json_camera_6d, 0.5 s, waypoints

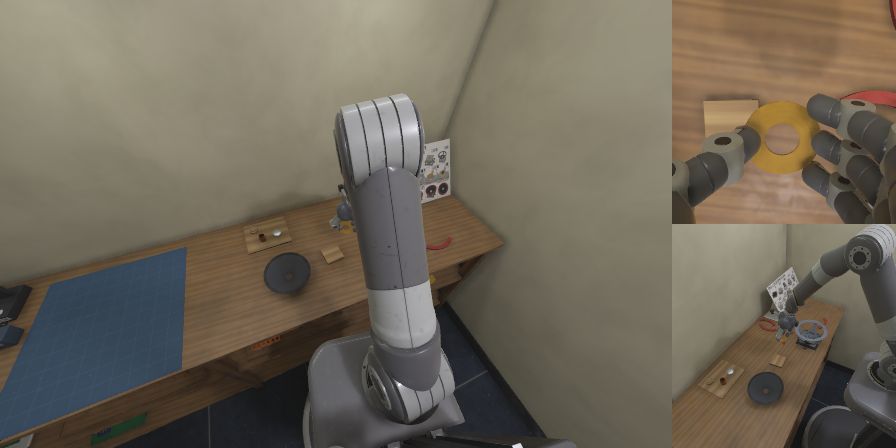R 44 2 934, -10 45 89, 92 -30 26, 39, tips 0 -30 176, 30 25 177, 0 32 179, -30 27 178. Base. Camera 865, 0 -66 -75
{"arm": {"position": [0.044, 0.002, 0.934], "rotation": [-0.388, -0.839, 0.382, 0.916, -0.304, 0.262], "gripper": 0.039, "thumb": [0.000, -0.030, 0.176], "index": [0.030, 0.025, 0.177], "middle": [0.000, 0.032, 0.179], "ring": [-0.030, 0.027, 0.178]}, "base": [0.000, 0.000, 0.000]}

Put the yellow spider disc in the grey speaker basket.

{"arm": {"position": [0.164, 0.017, 0.921], "rotation": [-0.387, -0.837, 0.387, 0.917, -0.303, 0.261], "gripper": 0.024, "thumb": [0.000, -0.029, 0.176], "index": [0.030, 0.026, 0.178], "middle": [0.000, 0.028, 0.178], "ring": [-0.030, 0.027, 0.178]}, "base": [0.000, 0.000, 0.000]}
